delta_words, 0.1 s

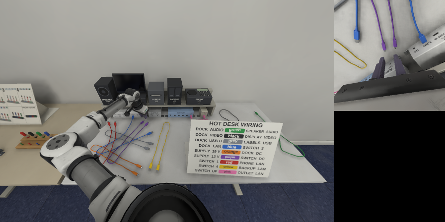R -166 571 558, 11 97 21, -87 0 48, 25. Base. Head 0 43. Camera 655, 0 68 73, 100 0 0

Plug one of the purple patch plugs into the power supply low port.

R right 13 down 21 near 3 cw 5 B500500500
